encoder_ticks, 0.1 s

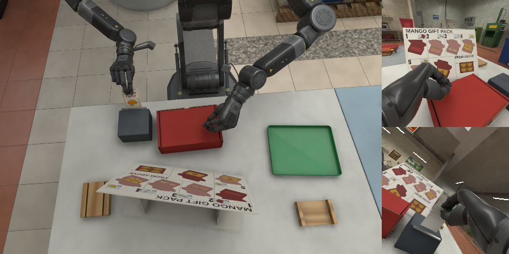R joints 5 78 -46 129 -58 -57 119, 438 -320 155, 82 0 -57, 57 0 82, 0, tips 15 45 123, 24 55 125, 6 56 125, -10 42 59, -22 41 54. L joints 68 28 -83 86 37 -24 82, 584 -45 127, 9 -69 -72, -96 13 -24, 0, tips 16 -42 124, 24 -50 126, 5 -49 125, -10 -41 60, -22 -40 54. Torso joints 310. Base. Camera 925 -102 894, -40 0 -92, 7 100 -3
2108,2936,1522,3511,1389,1404,3404,0,15,45,123,24,55,125,6,56,125,-10,42,59,-22,41,54,2816,2362,1107,3021,2471,1779,2978,0,16,-42,124,24,-50,126,5,-49,125,-10,-41,60,-22,-40,54,310,0,0,2048

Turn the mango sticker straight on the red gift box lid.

2154,2898,1536,3543,1469,1411,3299,1,17,60,117,22,46,122,6,48,121,-10,43,57,-21,41,52,2817,2362,1106,3021,2471,1779,2978,0,15,-44,123,23,-49,125,5,-49,124,-10,-41,60,-21,-40,55,310,0,0,2048
